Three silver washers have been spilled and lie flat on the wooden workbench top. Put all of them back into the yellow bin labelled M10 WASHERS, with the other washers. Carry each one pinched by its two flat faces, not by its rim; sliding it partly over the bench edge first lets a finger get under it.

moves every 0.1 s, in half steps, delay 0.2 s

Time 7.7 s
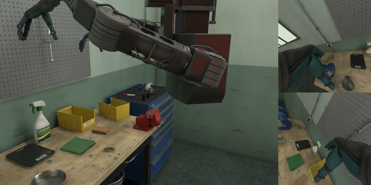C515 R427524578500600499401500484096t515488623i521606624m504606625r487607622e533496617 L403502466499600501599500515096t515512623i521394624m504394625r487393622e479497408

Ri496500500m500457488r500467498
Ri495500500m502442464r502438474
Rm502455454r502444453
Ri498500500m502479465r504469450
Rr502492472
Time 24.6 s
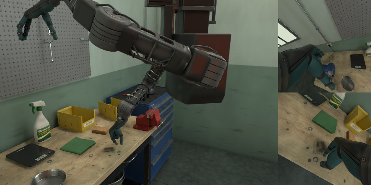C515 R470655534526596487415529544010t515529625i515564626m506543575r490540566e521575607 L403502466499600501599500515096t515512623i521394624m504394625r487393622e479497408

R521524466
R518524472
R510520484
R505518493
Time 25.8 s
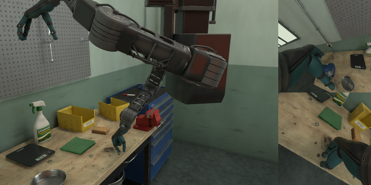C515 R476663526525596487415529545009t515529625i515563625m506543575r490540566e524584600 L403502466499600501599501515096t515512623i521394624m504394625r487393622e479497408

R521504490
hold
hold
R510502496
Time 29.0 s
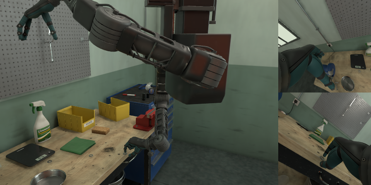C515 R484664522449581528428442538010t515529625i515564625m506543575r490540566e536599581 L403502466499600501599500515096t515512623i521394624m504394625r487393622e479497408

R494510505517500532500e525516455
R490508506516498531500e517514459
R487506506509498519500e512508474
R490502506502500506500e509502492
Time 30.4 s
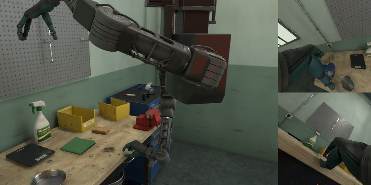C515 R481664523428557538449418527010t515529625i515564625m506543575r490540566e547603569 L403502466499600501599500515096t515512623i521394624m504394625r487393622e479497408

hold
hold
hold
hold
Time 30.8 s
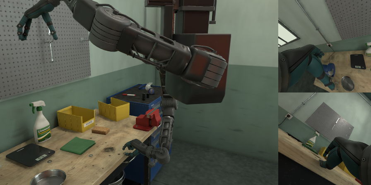C515 R481663523428557538449418527010t515529625i515564625m506543575r490540566e548603570 L403502466499600501599500515096t515512623i521394624m504394625r487393622e479497408

Rt500506500i500495500
R502498499e513500494
Rt500506500e519498491
Rt500506500i500495500
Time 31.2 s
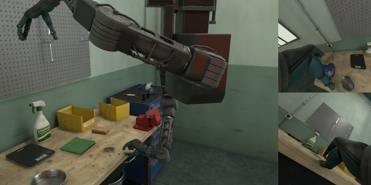C515 R481663523428557538449418527006t515531625i515562626m506543575r490540566e548603570 L403502466499600501599501515096t515512623i521394624m504394625r487393622e479497408

Rt500505500i500495500
R500500500t500505500i501495500
Rt500501500i501494500
Rt500504499i500498499
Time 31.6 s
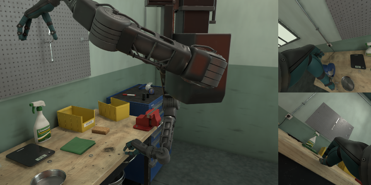C515 R481663523428557538449418527000t515537625i516556626m506543575r490540566e551603569 L403502466499600501599500515096t515512623i521394624m504394625r487393622e479497408

Rt501508497i501494497m500500498r500500498
Rt501510496i501494497m500500497r500500497
Rt501512496i501492497m500500497
Ri502490497m500500497r500500497
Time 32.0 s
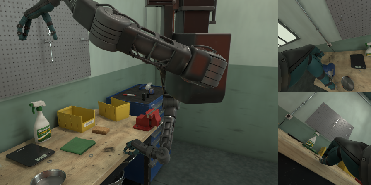C515 R481663523428557538449418527000t515540624i516553625m506543573r490540565e551603569 L403502466499600501599500515096t515512623i521394624m504394625r487393622e479497408

Rt501511497i502488496m500500497r500500497
Rm500500497
R500498500t502511496m500500497r500500497
R500478500496500493500
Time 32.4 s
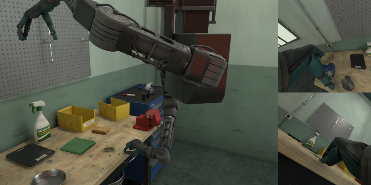C515 R481663523428557538449418527000t514540624i517553625m506544569r490540561e551603569 L403502466499600501599500515096t515512623i521394624m504394625r487393622e479497408

R502456499493500485500m500500497r500501497
R501448502491500484500
R500456500493500485500m500500497r500501498
R499474498495500491500
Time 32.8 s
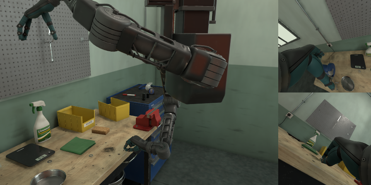C515 R482657523432564536444423530000t514540624i516553625m506544566r490541558e552601573 L403502466499600501599501515096t515512623i521394624m504394625r487393622e479497408

hold
R500498500m500501498r500501499
hold
R500500500e510500496
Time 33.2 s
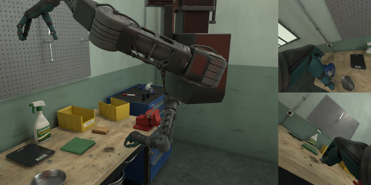C515 R482652523436569534439427532000t514540624i516553625m506544564r490542557e553598577 L403502466499600501599500515096t515512623i521394624m504394625r487393622e479497408

Re534498487
Re556494476
Re566490467
Re567488461
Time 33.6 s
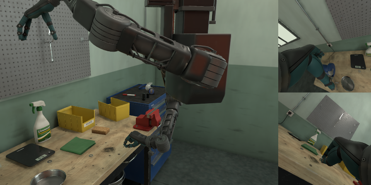C515 R482652523436568534440427532000t514540624i516553625m506545563r490543556e560598574 L403502466499600501599500515096t515512623i521394624m504394625r487393622e479497408

Re564486458
R502500499e561486455
R501498504500500500500e554484459
R497488521497502497500e538480486
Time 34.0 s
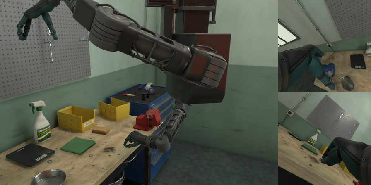C515 R482652523436568534440427532000t514540624i516553625m506545563r490543556e570596568 L403502466499600501599500515096t515512623i521394624m504394625r487393622e479497408

R490474543495504494500e524476519
R484460567491506489500
R480450584488510486500
R478444591487510485500
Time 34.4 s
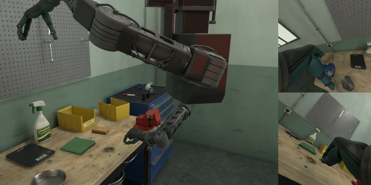C515 R480649529439572534438430535000t514540624i516553625m506545563r490543556e579592565 L403502466499600501599501515096t515512623i521394624m504394625r487393622e479497408

R478442593485510486500
R478442593485512486500t503511497r500501500
R478444593488512486500
R476448595488510486500e504460547
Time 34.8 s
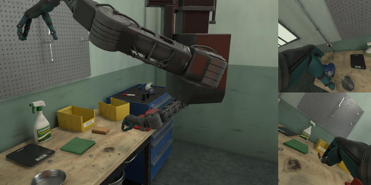C515 R476636551451582529433443549000t514540624i516553625m506545563r490543556e585580578 L403502466499600501599500515096t515512623i521394624m504394625r487393622e479497408

R477454599487510485500e501462544
R477460602487512485500e500468534
R477468602487512485500e493470535
R474476604487512485500e483470544
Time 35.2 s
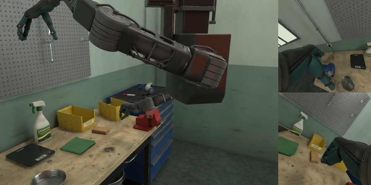C515 R472627570461589524432455557000t515540625i516553625m506545563r490543556e586574585 L403502466499600501599501515096t515512623i521394624m504394625r487393622e479497408

R474482607487512485500e484484530
R475486609487512485500e491508502
R476490607487512485500e488530486
R475490609485512486500e475540487
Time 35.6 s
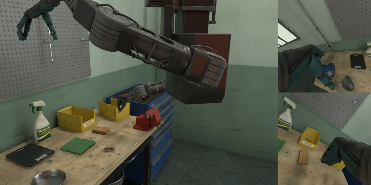C515 R467622592473595518432469567000t515540625i516553625m506545563r490543556e583568593 L403502466499600501599501515096t515512623i521394624m504394625r487393622e479497408

R475490609485512486500e461546491
R475490609487510485500e449532512
R475490609487510485500
R475488609487512485500
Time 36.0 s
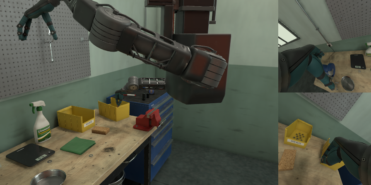C515 R462620618487599508436485575000t515540625i516553625m506545563r490543556e575577592 L403502466499600500599501515096t515512623i521394624m504394625r487393622e479497408

R475488609487512485500
R474490607487510485500e432474556
R475496606487510485500e429468553
R473514603488510486500e424472544
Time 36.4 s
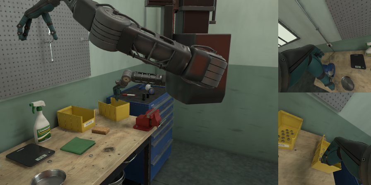C515 R457619638497600499441499580000t515540625i516553625m506545563r490543556e565575601 L403502466499600500599501515096t515512623i521394624m504394625r487393622e479497408

R475538593490510488500e424478534
R478566572493506492500
R481588551
R483604536
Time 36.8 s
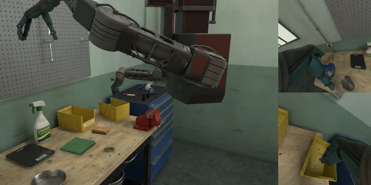C515 R451625660507599489447513584000t515540625i516553625m506545563r490543556e546569611 L403502466499600501599501515096t515512623i521394624m504394625r487393622e479497408

R482604528503500500500
R484590522
R487574516
R492558512
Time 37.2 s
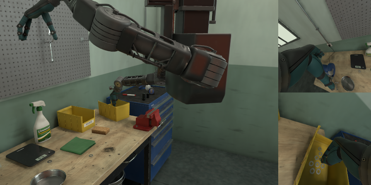C515 R448644666507599489447513584000t515540625i516553625m506545563r490543556e538571610 L403502466499600500599501515096t515512623i521394624m504394625r487393622e479497408

R494546511
R494540511
R494534508
R497520503
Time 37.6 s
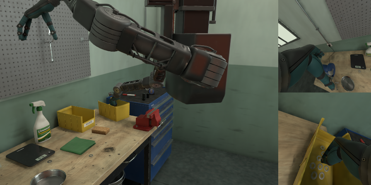C515 R446656670507599490447512584000t515540625i516553625m506545563r490543556e528576607 L403502466499600500599501515096t515512623i521394624m504394625r487393622e479497408

hold
hold
hold
R497500503t501509497i501493497
R497500505t500502499i500498499
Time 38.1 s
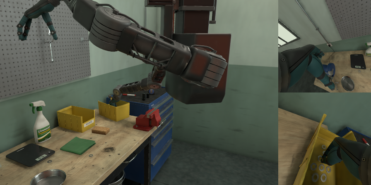C515 R446659670507599490447512584000t515540625i516553625m506545563r490543556e526577606 L403502466499600501599501515096t515512623i521394624m504394625r487393622e479497408

R495500510t500499500i500501500
R495500510t500496500i499503500
R494498508t500494500i499505500m500500501
R495496507t501489499i499512499m500500502r500498504
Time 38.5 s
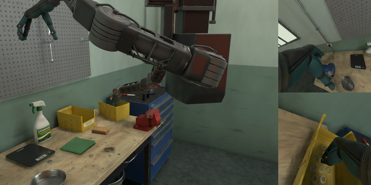C515 R445659671507599490447512584000t515539625i516554625m506545563r490543556e524576606 L403502466499600501599500515096t515512623i521394624m504394625r487393622e479497408

R500480500t500492500i499509500m500499507r500499505
R508458488m500499505r500499505
R514432477t500499500m500499507r500499505
R518414469m500500505r500499504e572468525
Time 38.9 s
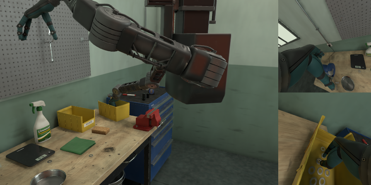C515 R444656672507599490447512584010t515529624i515564625m507544567r490542560e526575608 L403502466499600501599501515096t515512623i521394624m504394625r487393622e479497408

R520404465m500500505r500498504
R519406457
R514422440497498500500
R509440421497494497500
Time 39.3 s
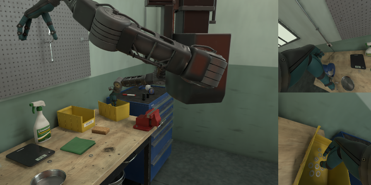C515 R448640666506599491447511584010t515529624i515565625m507543573r490541565e538570611 L403502466499600501599500515096t515512623i521394624m504394625r487393622e479497408

R500466408497492497500
R492488399497490497500e520504496
R489502393495488497500e510504496
R488506394495488497500e505506496
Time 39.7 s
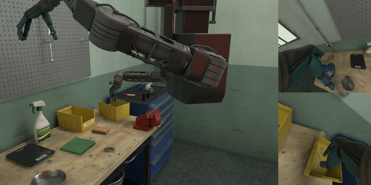C515 R449627648508599490443513581010t515529624i515565625m507543574r490540566e548570610 L403502466499600501599500515096t515512623i521394624m504394625r487393622e479497408

R486508395497490497500e498508494
R486508395497490497500e493508495
R486508395496488498500e487506498
R486508395496488498500
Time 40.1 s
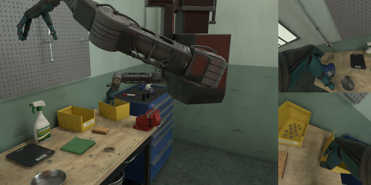C515 R447628625511599489437516576010t515529624i515565625m507543574r490540566e548571609 L403501466499600500599500515096t515512623i521394624m504394625r487393622e479497408

R488508394497490497500
R488506394497490497500
R488508397496488495500e466510498
R488508397496488495500e461510497
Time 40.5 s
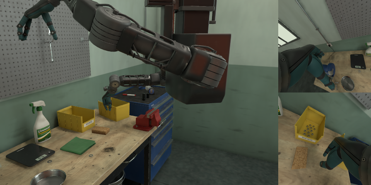C515 R445629605513598488432518571010t515529624i515565625m507543574r490540566e545573609 L403502466499600500599500515096t515512623i521394624m504394625r487393622e479497408

R488510397496490498500e458518491
R486514395496490498500
R488520397497488497500
R488524397497488497500
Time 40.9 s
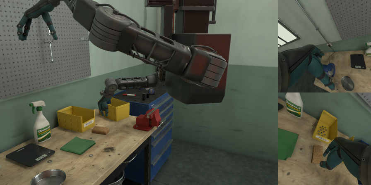C515 R442631583517598487427521565010t515529624i515565625m507543574r490540566e537576608 L403502466499600500599501515096t515512623i521394624m504394625r487393622e479497408

R490534400495490497500
R489540401495490497500
R489542404497490497500
R487544405497488497500
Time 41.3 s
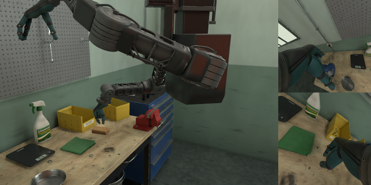C515 R439637558520597486422525558010t515529624i515565625m507543574r490540566e526587598 L403502466499600500599500515096t515512623i521394624m504394625r487393622e479497408

R490546406497488497500
R490546406496490498500
R490544408497490500500
R490540418499490498500
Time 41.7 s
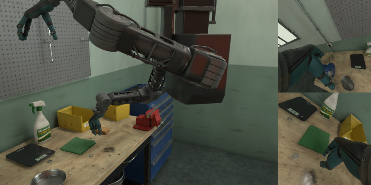C515 R437646540524596487419527551010t515529624i515565625m507543574r490540566e520593588 L403502466499600500599500515096t515512623i521394624m504394625r487393622e479497408

R492530438499494498500
R495520457499496498500
R499510480e491500489
R500502494
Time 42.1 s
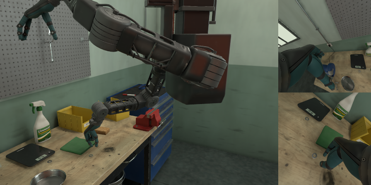C515 R435654523526596487416529546010t515529624i515565625m507543574r490540566e515599576 L403502466499600500599501515096t515512623i521394624m504394625r487393622e479497408

R498498501498500501500
R500500500
hold
R500502500
